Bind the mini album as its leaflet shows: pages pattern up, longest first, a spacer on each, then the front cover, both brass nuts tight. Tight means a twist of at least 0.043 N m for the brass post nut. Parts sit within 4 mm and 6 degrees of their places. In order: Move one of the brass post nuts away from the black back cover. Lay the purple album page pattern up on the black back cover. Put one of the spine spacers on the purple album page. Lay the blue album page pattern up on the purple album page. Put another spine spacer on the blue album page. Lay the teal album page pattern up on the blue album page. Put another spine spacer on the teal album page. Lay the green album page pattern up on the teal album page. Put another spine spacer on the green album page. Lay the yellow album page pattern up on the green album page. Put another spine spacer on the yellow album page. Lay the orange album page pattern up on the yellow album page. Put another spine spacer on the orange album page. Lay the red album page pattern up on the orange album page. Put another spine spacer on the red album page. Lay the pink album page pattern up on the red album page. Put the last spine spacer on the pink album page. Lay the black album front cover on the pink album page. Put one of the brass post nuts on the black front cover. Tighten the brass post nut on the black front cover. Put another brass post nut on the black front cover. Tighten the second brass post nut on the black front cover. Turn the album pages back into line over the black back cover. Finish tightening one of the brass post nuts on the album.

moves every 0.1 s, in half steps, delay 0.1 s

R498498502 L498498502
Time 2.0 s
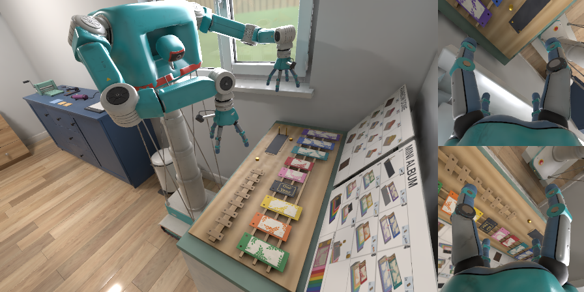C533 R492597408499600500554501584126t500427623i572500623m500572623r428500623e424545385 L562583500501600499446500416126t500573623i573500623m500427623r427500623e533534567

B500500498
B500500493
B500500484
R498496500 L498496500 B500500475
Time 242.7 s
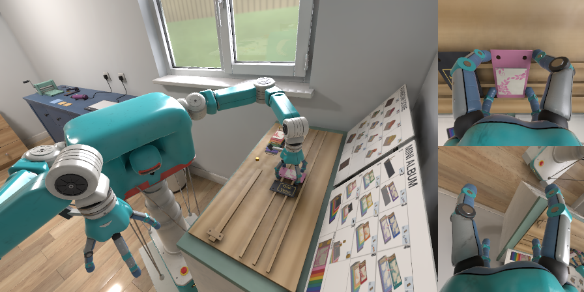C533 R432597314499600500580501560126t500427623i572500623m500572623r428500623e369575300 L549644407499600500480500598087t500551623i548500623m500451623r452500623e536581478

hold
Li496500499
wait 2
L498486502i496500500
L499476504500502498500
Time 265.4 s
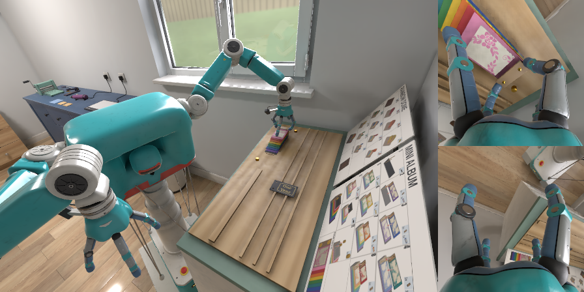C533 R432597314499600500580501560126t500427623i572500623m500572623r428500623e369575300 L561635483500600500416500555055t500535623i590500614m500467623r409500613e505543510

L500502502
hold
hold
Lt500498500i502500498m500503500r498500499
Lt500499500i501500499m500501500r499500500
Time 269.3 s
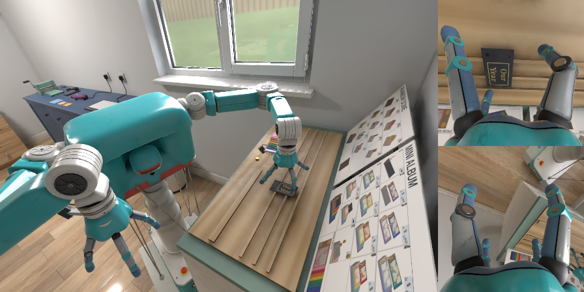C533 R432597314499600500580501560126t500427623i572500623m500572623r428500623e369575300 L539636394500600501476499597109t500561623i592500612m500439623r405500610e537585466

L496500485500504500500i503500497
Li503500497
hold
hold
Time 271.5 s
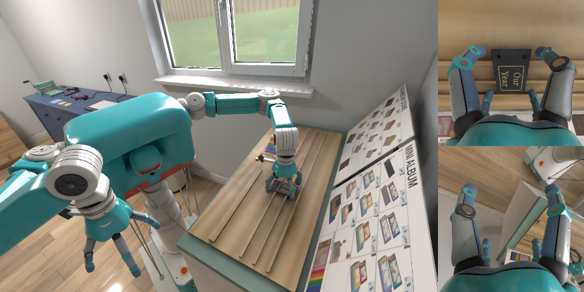C533 R432597314499600500580501560126t500427623i572500623m500572623r428500623e369575300 L538642389502600499480501598102t500557623i558500623m500441623r442500623e537589462

Lt500502500i499500500m500501500r501500500
Lt500495500i493500500m500507500r507500500
Lt500498500i499500500m500501500r501500500
Lt500496499i499500499m500501499r501500499
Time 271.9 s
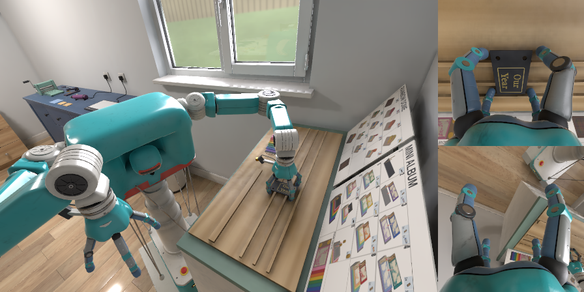C533 R432597314499600500580501560126t500427623i572500623m500572623r428500623e369575300 L538643389502600499480501598096t500557624i553500624m500447624r447500624e537589462

Lt500490499i497500499m500503499r503500499
Lt500490500
Lt500497500i495500500m500505500r505500500
Lt500502500i499500500m500505500r505500500
Lt500501500i494500500m500506500r506500500
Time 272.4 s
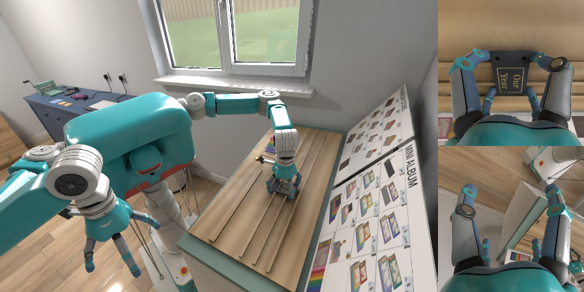C533 R432597314499600500580501560126t500427623i572500623m500572623r428500623e369575300 L538643389502600499480501598085t500548623i550500623m500450623r450500623e537589462

Lt500498500i492500500m500507500r507500500
Lt500497500
Lr507500500
Li495500500
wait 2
L498486502
L499476504500502502500
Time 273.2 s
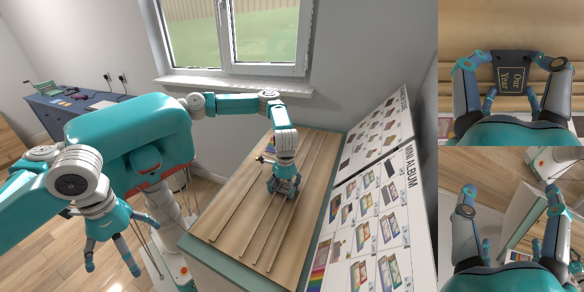C533 R432597314499600500580501560126t500427623i572500623m500572623r428500623e369575300 L538643389502600499480501598084t500549623i547500623m500452623r452500623e537589462

L503472519500510502500
L506472539502520502500
L510474568502534502500
L515474589500546502500
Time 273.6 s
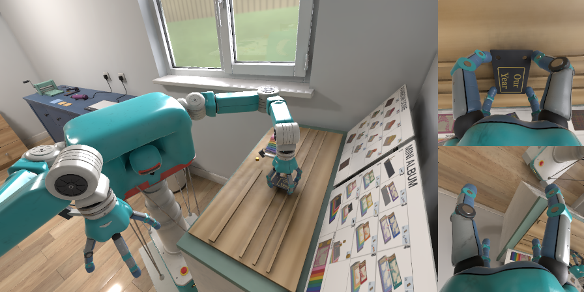C533 R432597314499600500580501560126t500427623i572500623m500572623r428500623e369575300 L539639393501600499487501599084t500549623i547500623m500452623r452500623e537586466

L519476602500554502500
L518476606500556500500
L518474606500556500500
L518474606500558500500
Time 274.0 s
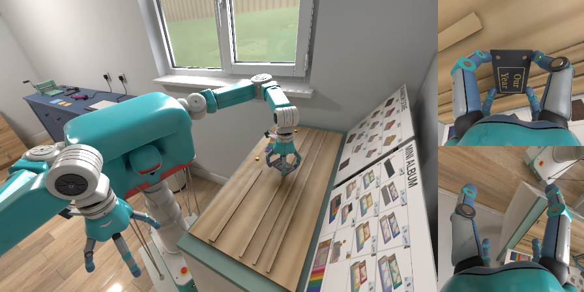C533 R432597314499600500580501560126t500427623i572500623m500572623r428500623e369575300 L543634414500600499524501597084t500549623i547500623m500452623r452500623e533576486

L520478608500558502500
L518482608500556502500
L520488608500558500500
L518492606500558500500
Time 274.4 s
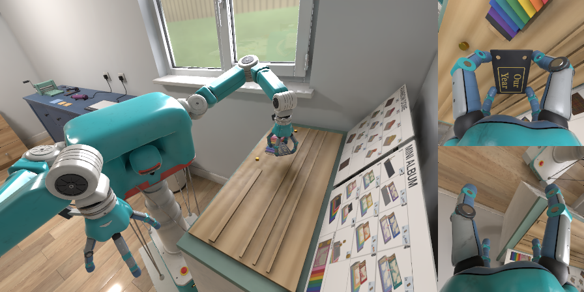C533 R432597314499600500580501560126t500427623i572500623m500572623r428500623e369575300 L547630437499600499562501579084t500549623i547500623m500452623r452500623e521558502

L518496608502556500500e443442528
L518498608502556500500m499506500
L517498598500552500500m499506500
L516498583500544500500m499506500
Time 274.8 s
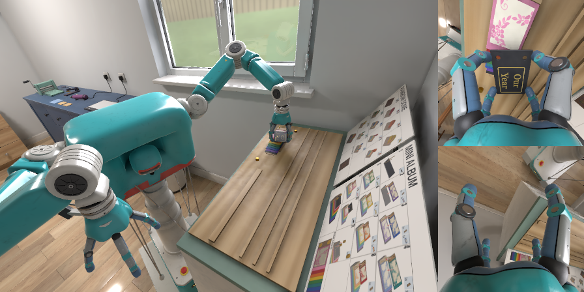C533 R432597314499600500580501560126t500427623i572500623m500572623r428500623e369575300 L551630460499600500589500547084t500549623i547500623m500452623r452500623e508544509

L509498558500532500500m499506500
L504498537500520500500m499506500
L501498518m498506500
Lm498506500
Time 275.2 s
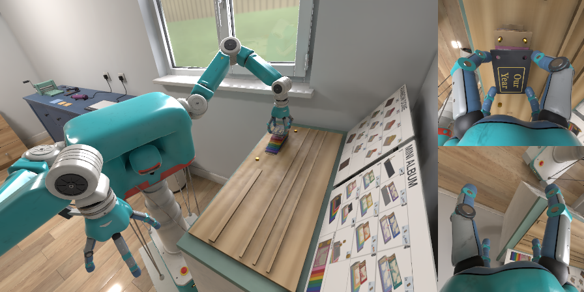C533 R432597314499600500580501560126t500427623i572500623m500572623r428500623e369575300 L553630473499600500597501524084t500549623i547500623m500453623r452500623e503541511

L500498500500502500500m498506500
Lm498506500
Lm498506500
Lm498506500
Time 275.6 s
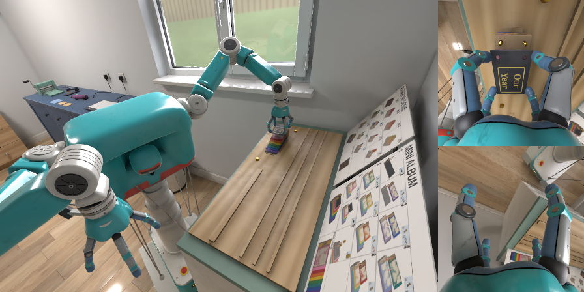C533 R432597314499600500580501560126t500427623i572500623m500572623r428500623e369575300 L554630473499600500598501522084t500549623i547500623m500453623r452500623e503541511

Lm498506500
Li496500500m498506500
Lm498506500
Lm498506500
L500498502m498506500
L505500509m498506500
L510504516m498506500
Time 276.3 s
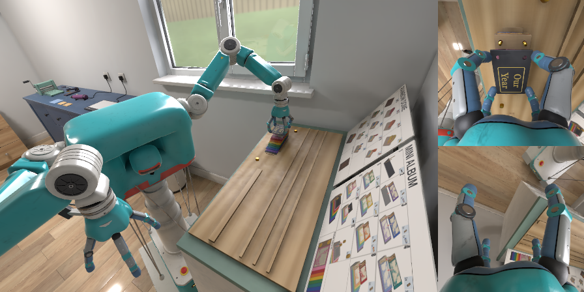C533 R432597314499600500580501560126t500427623i572500623m500572623r428500623e369575300 L554630473499600500598501522084t500549623i547500623m500453623r452500623e503541511

L510508516m498506500
L506510511500500498500m498506500
L503512507m498506500
L500514502m498506500
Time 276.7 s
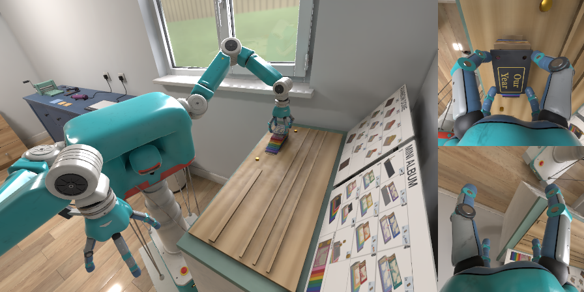C533 R432597314499600500580501560126t500427623i572500623m500572623r428500623e369575300 L556632476500600500598500522084t500549623i547500623m500453623r452500623e504542511

L498514502m498506500
L498514502m498506500
Lm498506500
L500502500m498506500
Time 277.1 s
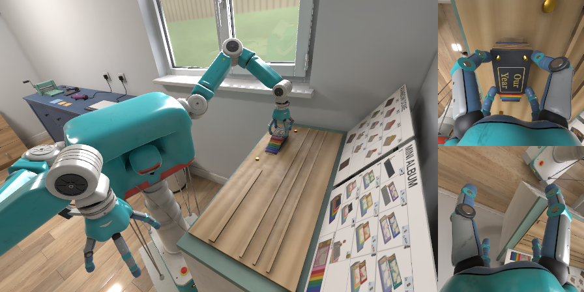C533 R432597314499600500580501560126t500427623i572500623m500572623r428500623e369575300 L556635476500600500598500522084t500549623i547500623m500453623r452500623e505543511

Lm498506500
Lm498506500
Lt500498500i497500500m498504500r505500500
Lt500499500i499500500m499501500r502500500
Lt500501500i501500500m500499500r499500500
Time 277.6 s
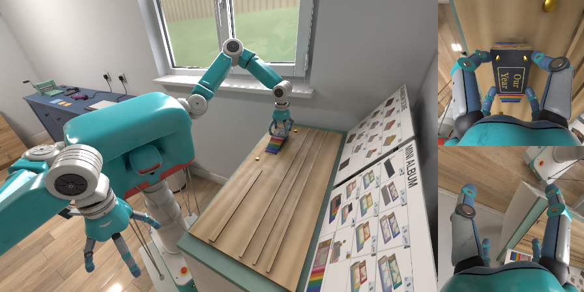C533 R432597314499600500580501560126t500427623i572500623m500572623r428500623e369575300 L556636476500600500598500522084t500549623i548500623m500452623r452500623e505543510

Lt500502500i502500500m500498500r498500500
Lt500504500i503500500m500497500r497500500
Lt500505500i504500500m500496500r496500500
Lt500506500i507500500m500493500r493500500
Lt500503500
Lr497500500
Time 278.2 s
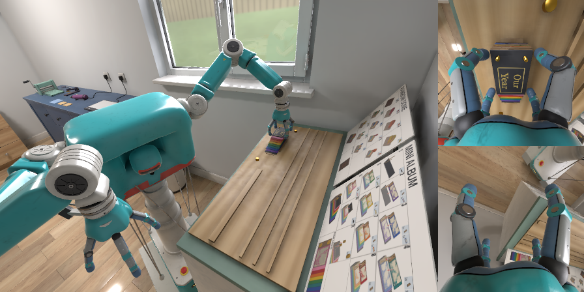C533 R432597314499600500580501560126t500427623i572500623m500572623r428500623e369575300 L556636476500600500598500522097t500556623i554500623m500446623r446500623e505543510

Lr499500500
hold
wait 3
L498486502t500491500i491500500m500508500r509500500
L498474502t500487500i488500500m500512500r512500500
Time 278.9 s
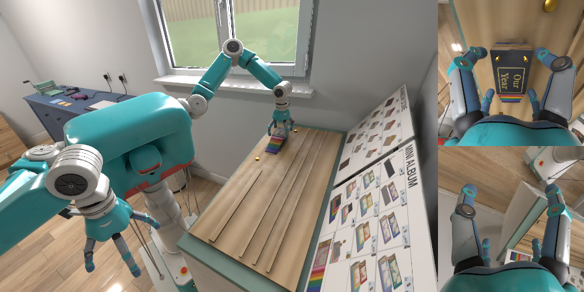C533 R432597314499600500580501560126t500427623i572500623m500572623r428500623e369575300 L556636476500600500598500522099t500556623i556500623m500444623r444500623e505543510

L494468497500496500500i488500500m500512500r512500500
L492468489500486500500i488500500m500512500r512500500
L481476479500462500500t500497500i488500500m500512500r512500500
L470488469500438500500t500497500i488500500m500512500r512500500
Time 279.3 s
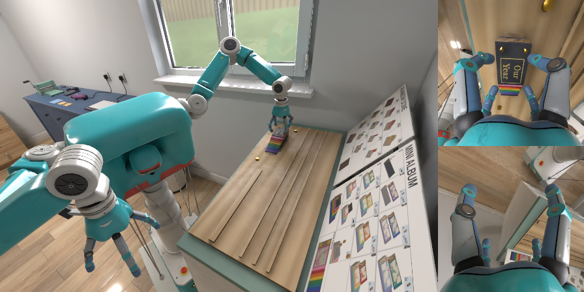C533 R432597314499600500580501560126t500427623i572500623m500572623r428500623e369575300 L554630475500600500595500530072t500543623i541500623m500458623r459500623e503541511

L462496460500420500500t500491500i493500500m500510500r507500500
L457498451500408500500t500488500i495500500m500506500r505500500
L452498446500400498500t500498500i497500499m500503499r503500499
L450500446500398498500t500496499i489500498m500510498r511500498
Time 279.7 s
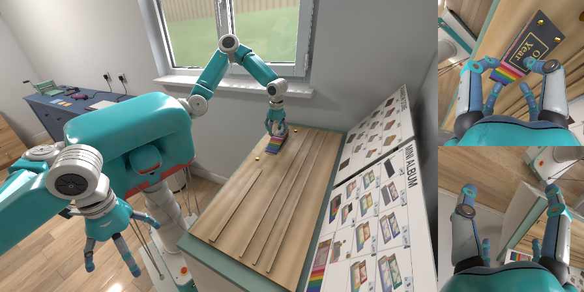C533 R432597314499600500580501560126t500427623i572500623m500572623r428500623e369575300 L546629465500600501561500579051t500534623i532500623m500469623r468500623e502538509

L451504448498398500500t500499500i499500500m500501500r501500500
L453508448498400500500t500493499i495500499m500506499r505500499
L455510451500402500500t500498500i503500501m500497501r497500501
L455512451500402500500t500498500i498500500m500502500r502500500
